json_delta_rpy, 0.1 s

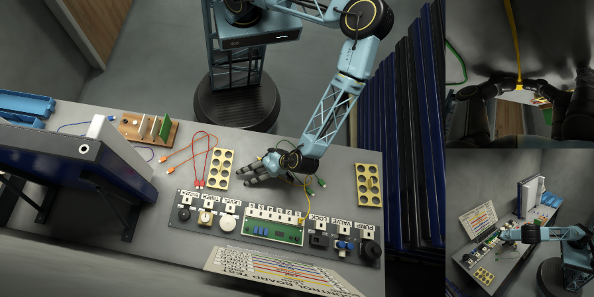R 638 -16 10, -36 -37 -86, 55 -83 12, 7, tips 0 -17 156, 30 114 166, 0 13 159, -30 114 165. Base. Camera 993 -209 1140, -36 3 -93, 15 99 -3

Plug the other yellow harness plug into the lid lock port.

{"arm": {"grip": 0.00, "index": {"index_x": 0.0, "index_y": -2.2, "index_z": 1.2}, "ring": {"ring_x": 0.0, "ring_y": -2.4, "ring_z": 1.2}}}
